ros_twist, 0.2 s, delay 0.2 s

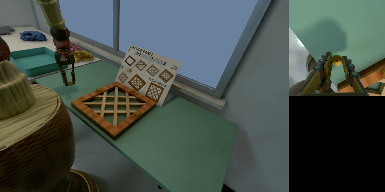R 379 190 88, 0 1 -100, 80 -59 -1, 26. Base. Camera -67 -546 567, 73 37 -57, 52 -85 12

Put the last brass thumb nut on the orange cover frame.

twist: {linear: {x: -0.084, y: -0.244, z: 0.001}, angular: {x: -0.01, y: 0.02, z: 1.36}}
gripper: {position: 0.017}
cmd_vel: {linear: {x: 0.000, y: 0.000}, angular: {z: 0.00}}
